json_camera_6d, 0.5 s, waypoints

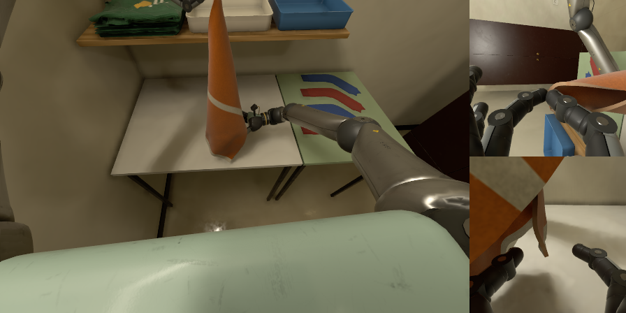R -19 -132 748, -97 25 1, -21 -86 47, 55, tips 0 -37 145, 23 103 129, 0 35 146, -23 102 129. L -54 -337 323, 95 28 12, -25 49 84, 0, tips 0 7 143, 23 -78 145, 0 -7 148, -23 -78 145. Base. Head -6 59. Camera 1458, 0 -51 -86
{"right": {"position": [-0.019, -0.132, 0.748], "rotation": [-0.127, -0.449, -0.884, -0.212, -0.859, 0.466], "gripper": 0.055, "thumb": [0.000, -0.037, 0.145], "index": [0.023, 0.103, 0.129], "middle": [0.000, 0.035, 0.146], "ring": [-0.023, 0.102, 0.129]}, "left": {"position": [-0.054, -0.337, 0.323], "rotation": [-0.173, 0.828, -0.533, -0.249, 0.487, 0.837], "gripper": 0.000, "thumb": [0.000, 0.007, 0.143], "index": [0.023, -0.078, 0.145], "middle": [0.000, -0.007, 0.148], "ring": [-0.023, -0.078, 0.145]}, "base": [0.000, 0.000, 0.000], "head": [-0.110, 1.026]}

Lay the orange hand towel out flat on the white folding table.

{"right": {"position": [-0.032, -0.129, 0.747], "rotation": [-0.126, -0.449, -0.885, -0.221, -0.857, 0.466], "gripper": 0.056, "thumb": [0.000, -0.037, 0.145], "index": [0.023, 0.103, 0.129], "middle": [0.000, 0.036, 0.146], "ring": [-0.023, 0.102, 0.130]}, "left": {"position": [-0.054, -0.337, 0.322], "rotation": [-0.174, 0.828, -0.533, -0.249, 0.487, 0.837], "gripper": 0.000, "thumb": [0.000, -0.023, 0.123], "index": [0.023, -0.078, 0.145], "middle": [0.000, 0.041, 0.108], "ring": [-0.023, -0.078, 0.145]}, "base": [0.000, 0.000, 0.000], "head": [-0.110, 1.026]}
